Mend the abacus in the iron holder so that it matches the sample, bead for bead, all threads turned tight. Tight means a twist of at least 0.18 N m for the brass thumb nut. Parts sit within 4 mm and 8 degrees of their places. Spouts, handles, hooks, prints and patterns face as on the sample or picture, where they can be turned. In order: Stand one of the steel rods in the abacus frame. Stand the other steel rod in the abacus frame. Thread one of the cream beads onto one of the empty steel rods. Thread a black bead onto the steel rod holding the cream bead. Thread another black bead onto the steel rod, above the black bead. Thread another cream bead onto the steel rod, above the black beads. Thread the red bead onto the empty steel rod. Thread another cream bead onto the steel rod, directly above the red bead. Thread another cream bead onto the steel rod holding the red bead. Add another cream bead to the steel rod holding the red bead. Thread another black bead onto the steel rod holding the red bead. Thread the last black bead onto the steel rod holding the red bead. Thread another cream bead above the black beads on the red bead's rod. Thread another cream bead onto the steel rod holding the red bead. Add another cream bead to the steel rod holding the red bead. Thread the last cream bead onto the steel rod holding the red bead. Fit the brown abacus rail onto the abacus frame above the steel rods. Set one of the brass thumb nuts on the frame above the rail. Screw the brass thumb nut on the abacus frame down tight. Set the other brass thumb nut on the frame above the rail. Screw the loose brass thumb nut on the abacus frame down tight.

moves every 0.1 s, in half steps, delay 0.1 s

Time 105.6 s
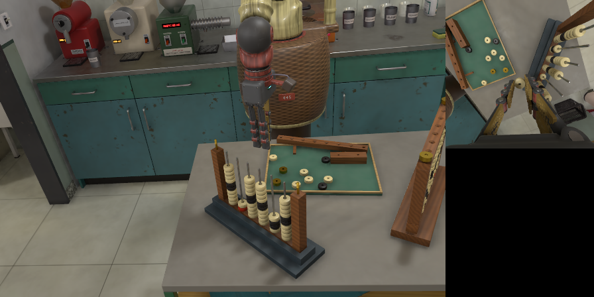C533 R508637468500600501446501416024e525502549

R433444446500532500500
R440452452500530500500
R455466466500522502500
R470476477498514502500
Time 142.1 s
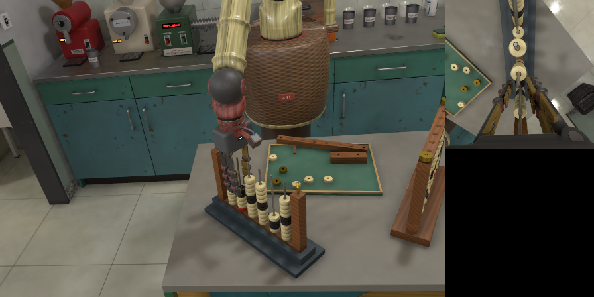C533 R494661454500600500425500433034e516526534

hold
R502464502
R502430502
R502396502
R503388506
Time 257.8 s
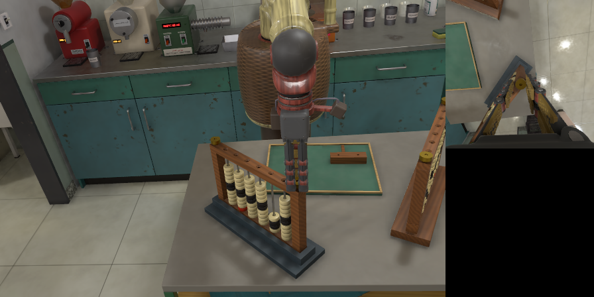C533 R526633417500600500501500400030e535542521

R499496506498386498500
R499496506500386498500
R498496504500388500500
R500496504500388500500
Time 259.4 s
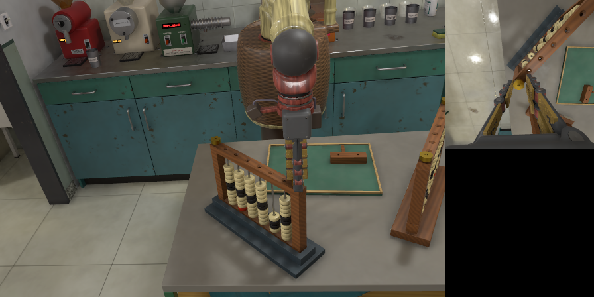C533 R527632417500600501488499599030e535542521

R498496504498388500500
R499496506498388500500
R499494506498394498484
R499496506500428498500
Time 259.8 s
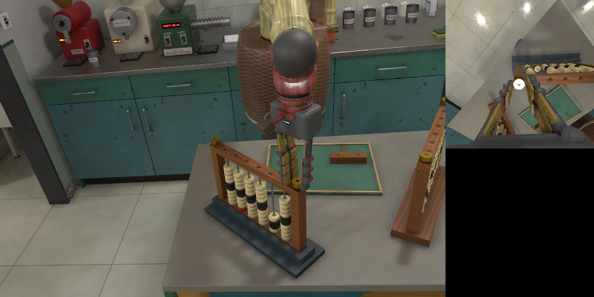C533 R527632417500600500427500568030e535542521

R497498506500468500500
R499498506500490500500
R499496506
hold
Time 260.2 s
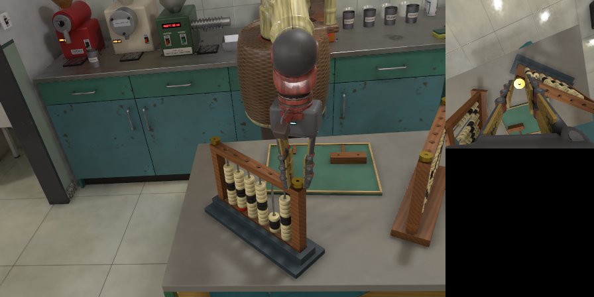C533 R527633417500600500408500540025e535542521

hold
hold
hold
R497496506500546500500
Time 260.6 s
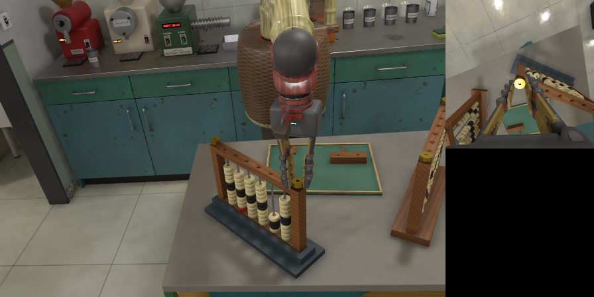C533 R527633417500600500408500540023e535542521

R497496506500592502500
R497496506500612502500
R495496508500612502500
R495496508502614502500
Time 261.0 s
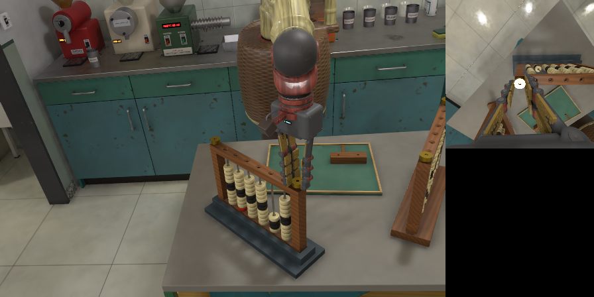C533 R527633417500600500448500585023e535541521

R495496510502614502500
R495496510502614502500
R495496510502614500500
R495496510502614500500
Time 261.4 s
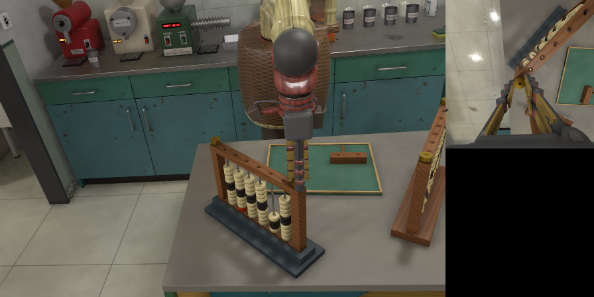C533 R527632416500600499517501599024e535541521

R495496512502614500500
R495498512504614502500
R495498510504614500500
R495500510502614500500
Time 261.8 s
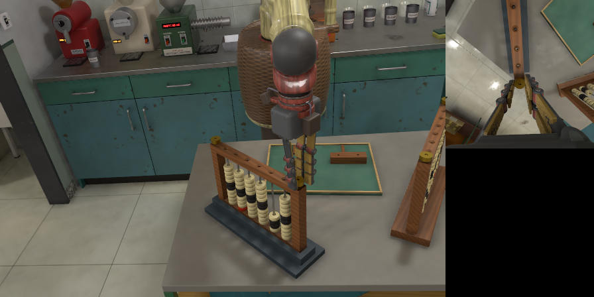C533 R527632417500600499583500555023e535541522

R495498510502614500500
R495498510502612500500
R495498508502612502500
R495498508502614502500
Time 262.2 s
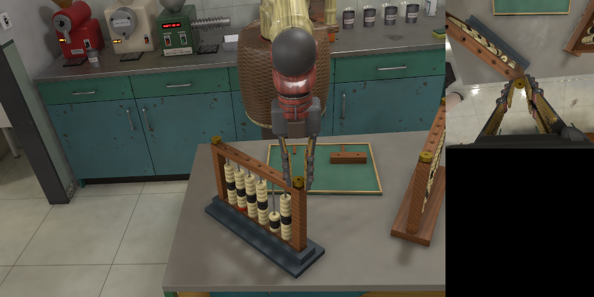C533 R527632417501600500595499468023e535541521

R497498508502614502500
R497496508502614502500
R497496508502614502500
R497494508500614502500
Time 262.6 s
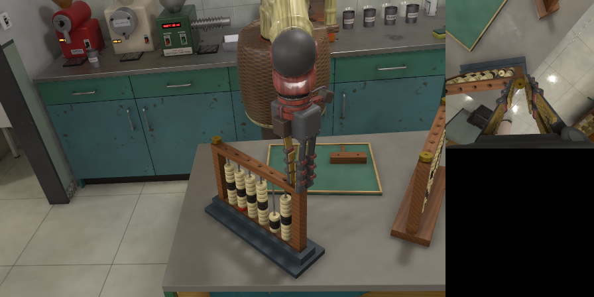C533 R527633417500600500550500414023e535541521

R497494508500612502500
R497494506502612500500
R497494506502614500500
R497494506502614500500
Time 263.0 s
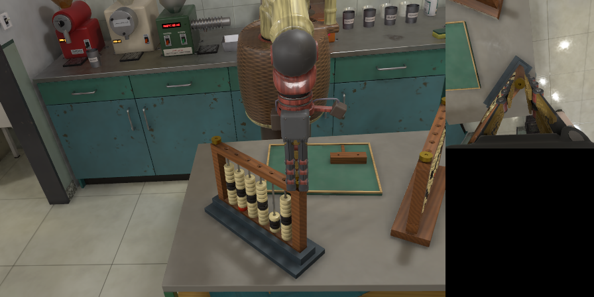C533 R527633417500600499472499404023e535541522

R499494506500614502500
R499494506500614502500
R499494506500606502510
R497494506500568500506
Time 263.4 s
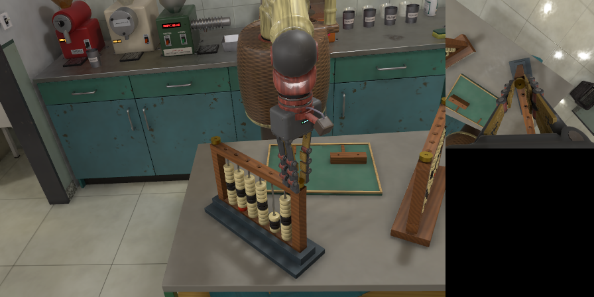C533 R527633417500600500407500464023e535541521

R497494506500526500500
hold
hold
hold
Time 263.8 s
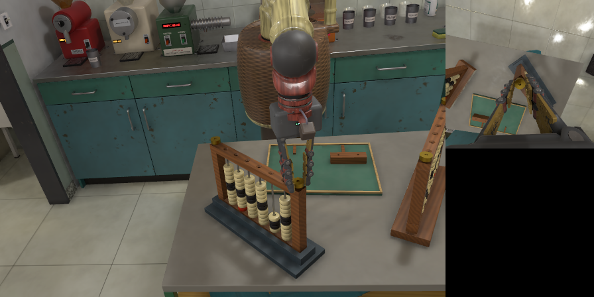C533 R527633417500600500401500484030e535541521

hold
hold
hold
hold
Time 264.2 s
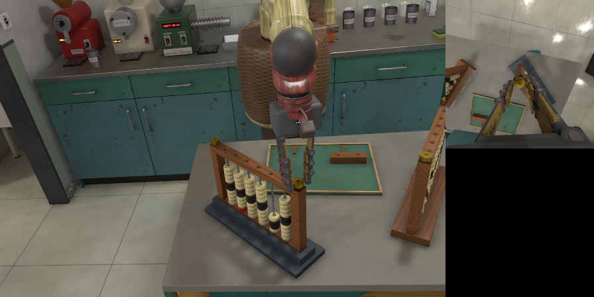C533 R527633417500600500401500484029e535542521

hold
R497496506500456500500
R497496506500410500500
R499498506498388498500
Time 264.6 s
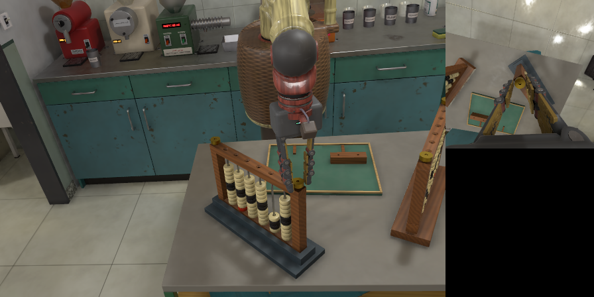C533 R526633417500600500404500473029e535542521

R499496506498388498500
R497496506500388500500
R500496504500388500500
R500498504500388498500
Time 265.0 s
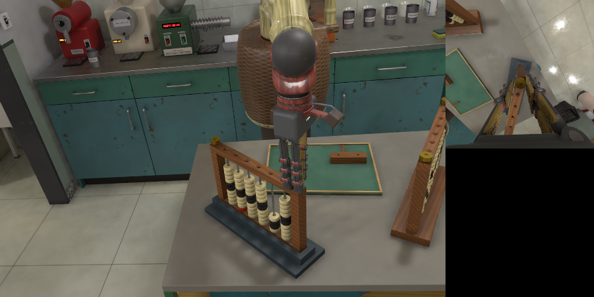C533 R526633417499600500462500408029e535542521

R499496506498388498500
R497496506498388498500
R499494506500388500500
R497496506500388500500
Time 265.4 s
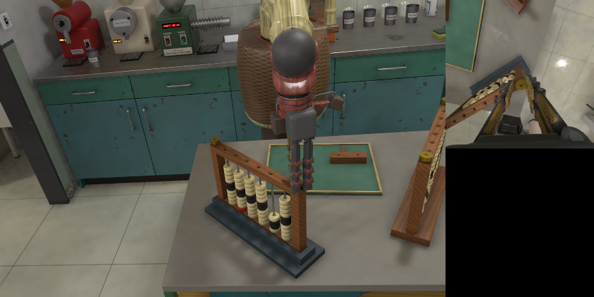C533 R527633417500600500531500405029e535541522

R500496504500388498500
R497496506500388498500
R499498506498386498500
R499496506498386500500
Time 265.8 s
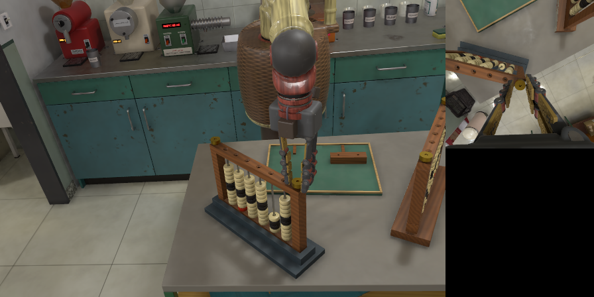C533 R526633417500600500594500466029e535542521

R497496506500388500500
R500496504500388500500
R499498506500388498500
R500496504498388498500
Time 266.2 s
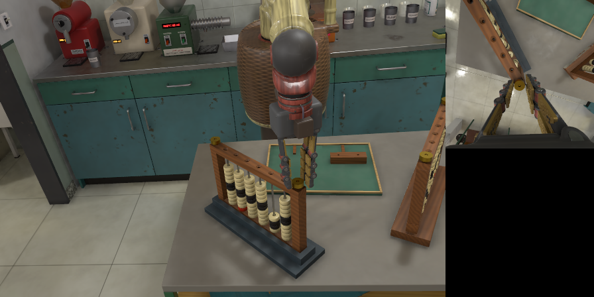C533 R527633417500600501589500545029e535542521

R497496506498388498500
R497496506498388500500
R497496506500388500500
R499496506500388500500
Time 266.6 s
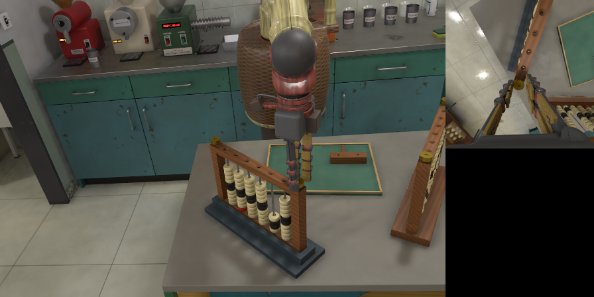C533 R526633417500600500529500596029e535542521

R501498506500388498500
R501496506498388498500
R499496506498386498500
R497494506498386500500
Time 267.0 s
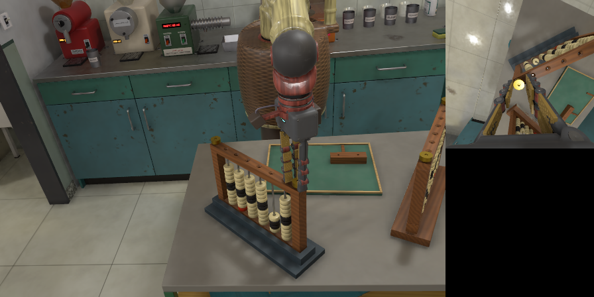C533 R527633417500600500460500592029e535542521

R497496506500394500484
R500496504500430500500
R500498504500468500500
R497496506500490500500
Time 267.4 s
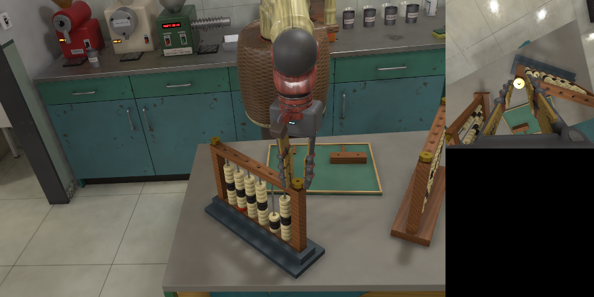C533 R527633417499600500410499544029e535542521

R497496506
hold
hold
hold
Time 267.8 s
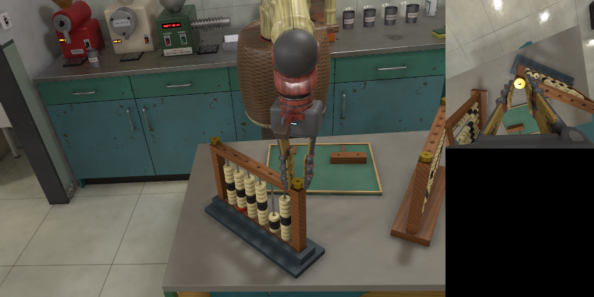C533 R527633417499600500408499540024e535542521

hold
R497496506500546500500
R497496506500592500500
R497496508500612500500
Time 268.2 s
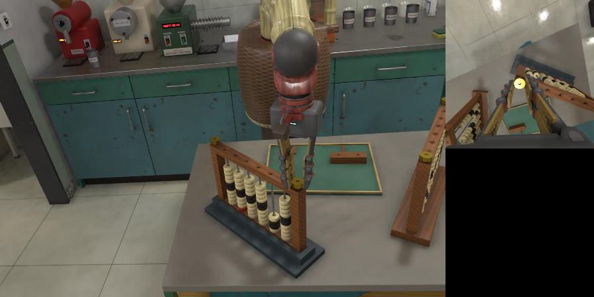C533 R527633417500600501414499550024e535542521

R497496508500612502500
R495496508500614502500
R495496510500614502500
R495496510502614500500
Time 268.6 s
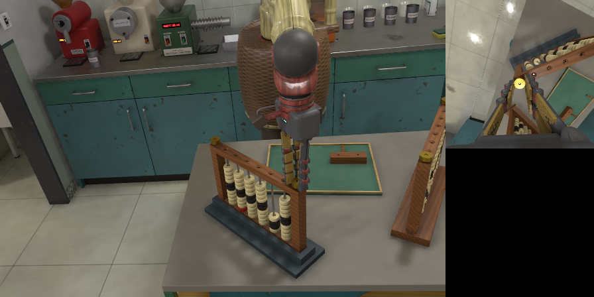C533 R527633417500600500476500597024e535542521

R495498510502614500500
R495498510502614500500
R495498512504614502500
R495498512504614502500
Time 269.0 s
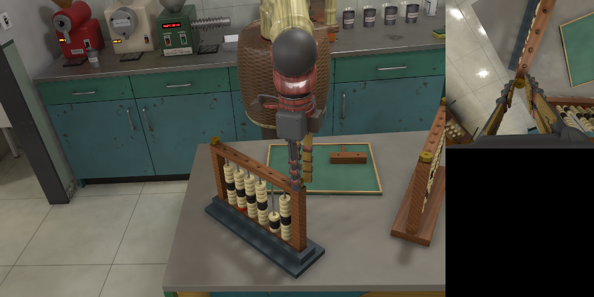C533 R527632416501600499563500578024e535541522

R495498512504614500500
R495498512502614500500
R495498512502614500500
R495498512502612500500
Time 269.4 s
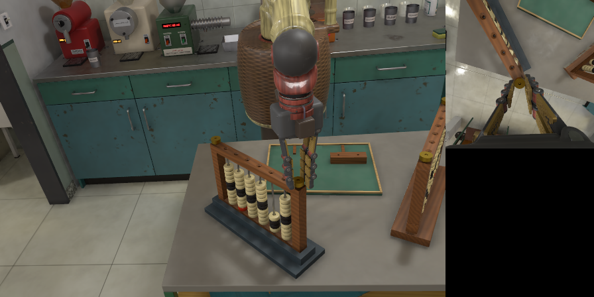C533 R527632416500600499600500507024e535541522

R495500510502612500500
R495500510502614500500
R497498510502614500500
R497498508502614500500
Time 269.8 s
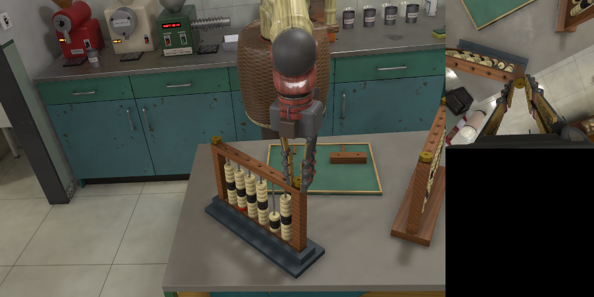C533 R527633417500600499574499433024e535541522

R495496508502614502500
R497496508502614502500
R497496508502612502500
R499496506502612500500
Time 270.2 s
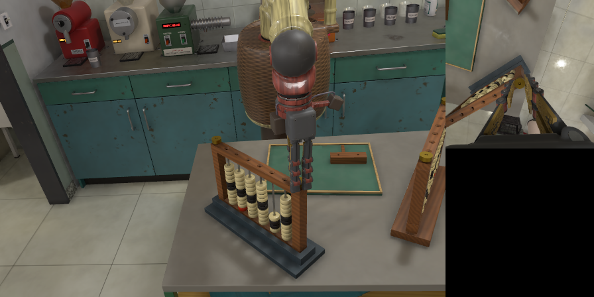C533 R526633417500600499512499401024e535541522

R499496506502614500500
R499496506502614500500
R499496506502614500500
R499496506502612500500
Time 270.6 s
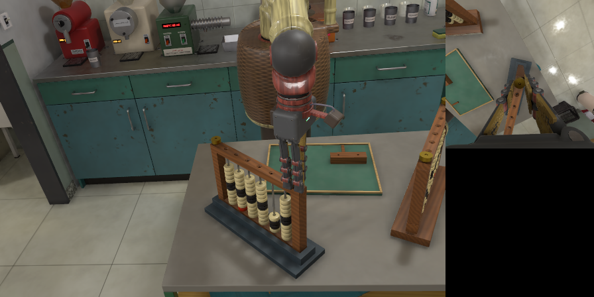C533 R526633417500600500428500430024e535541521

R499496506500606502510
R499496506500568502506
R499496506500526500500
R500496504500504500500
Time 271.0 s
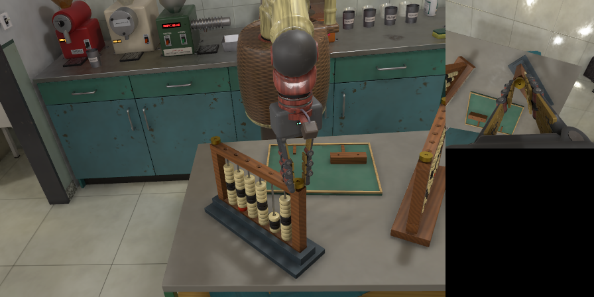C533 R527633417500600500402500482024e535541521

hold
hold
hold
hold
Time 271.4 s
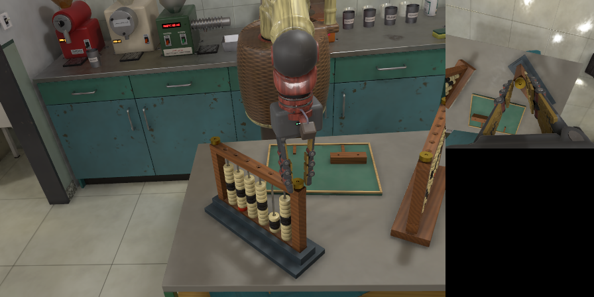C533 R527633417500600500401500484030e535542521

R497496506
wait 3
R499496506500456500500
R499496506500410498500
R499496506500388498500
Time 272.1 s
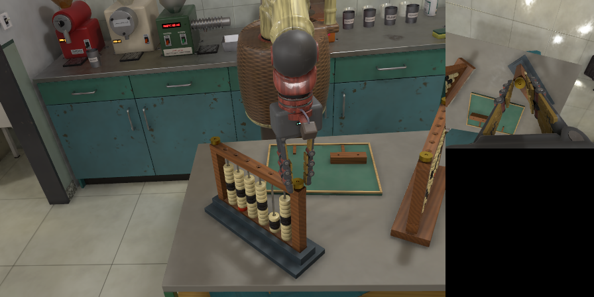C533 R526633417499600500404500473030e535542521

R497496506498388498500
R497496506498388498500
R499496506498388500500
R500496504500388500500
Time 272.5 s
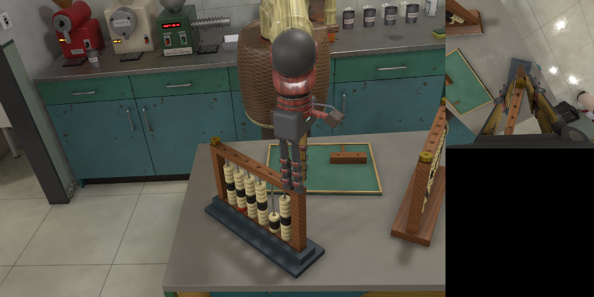C533 R526633417500600500453500412030e535541521

R500496504500388500500
R500498504500388498500
R499496506500386498500
R497496506498386498500
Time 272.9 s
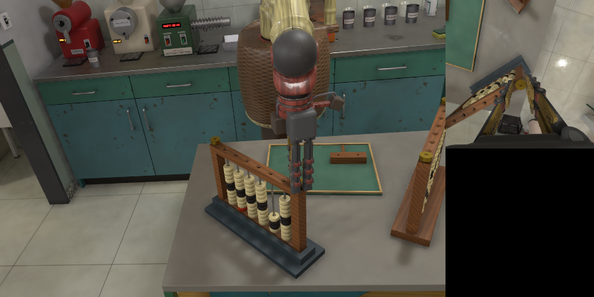C533 R527633417500600500531500405030e535542521

R497496506498388498500
R497496506500388500500
R499496506500388500500
R499498506500388500500
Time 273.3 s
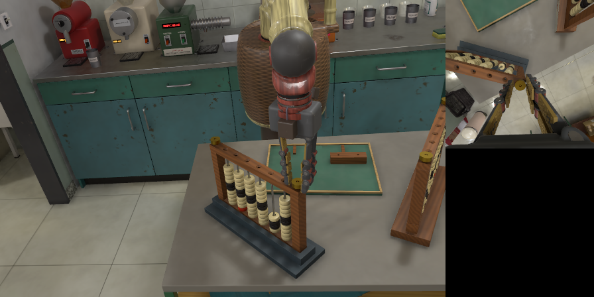C533 R526633417500600500590500457030e535542521

R499498506498388498500
R499496506498388498500
R497494506500388498500
R497496506500386500500
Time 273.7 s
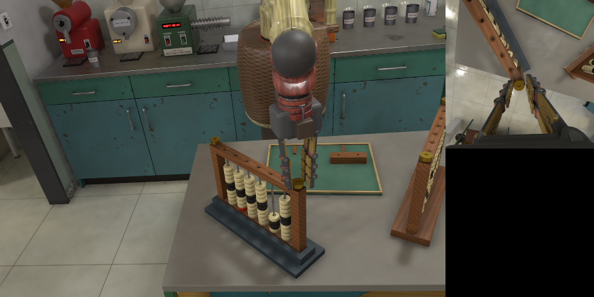C533 R527633417500600500589500545030e535542521

R500498504498386500500
R500496504498388500500
R499496506500388498500
R499496506500388498500
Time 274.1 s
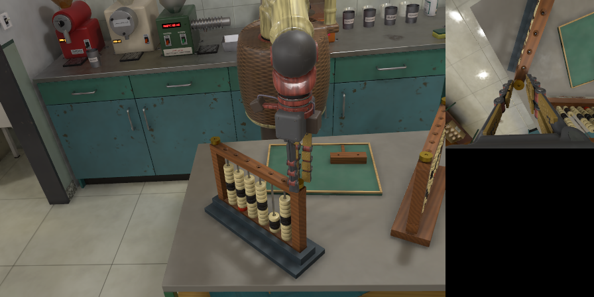C533 R526633417500600500538500592030e535542521

R499496506498388498500
R499496506498388500500
R499496506498388500500
R499496506500388498500
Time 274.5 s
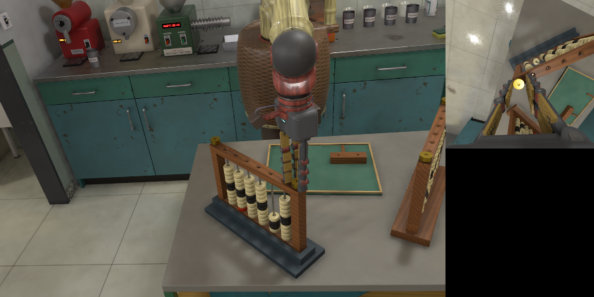C533 R527633417500600500459500591030e535542521

R498496504500394498484
R498498504500428500500
R497498506498466500500
hold
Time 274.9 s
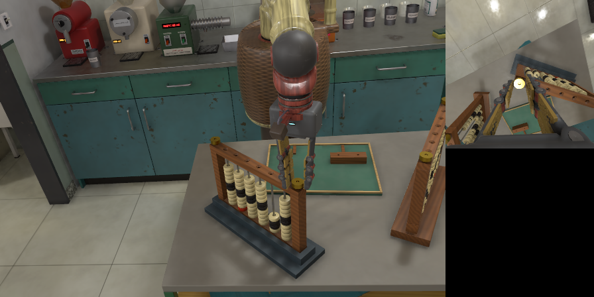C533 R527633417500600501409499542028e535542521

hold
hold
hold
hold
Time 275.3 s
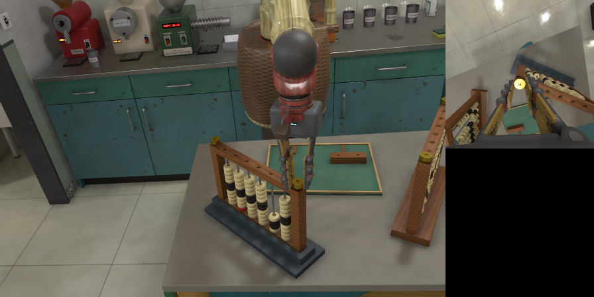C533 R527633417500600500408500540024e535541521

R497494506502542500500
R497494506502586500500
R495494508500606502500
R495494508500606502500
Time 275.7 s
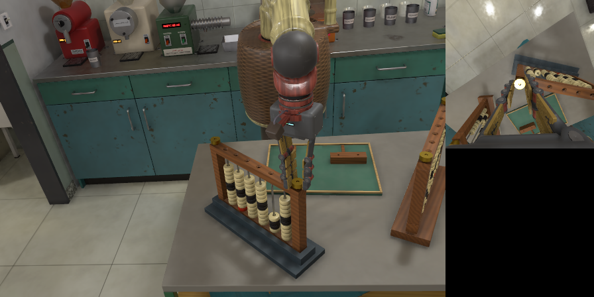C533 R527633417500600500423500564023e535542521

R495494508502608502500
R495494508502608502500
R495496510502608502500
R495496510502608502500
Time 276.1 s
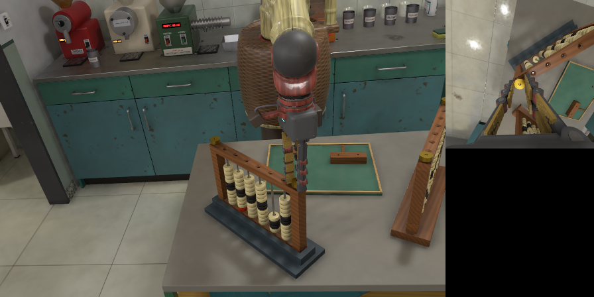C533 R527633417500600500489500599023e535542521

R495496510502608500500
R495496510502606500500
R495496510502606500500
R495496510502608500500
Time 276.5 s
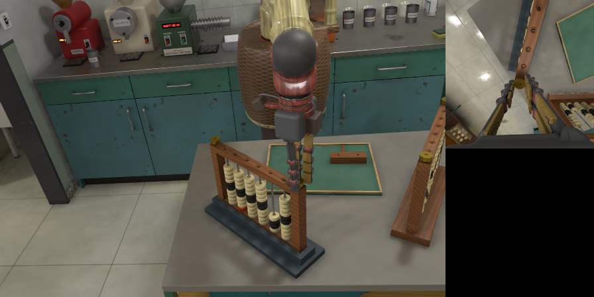C533 R527633416500600499568500573023e535541521

R497498510502608500500
R497498510504608500500
R497498510504608500500
R495496510502608500500
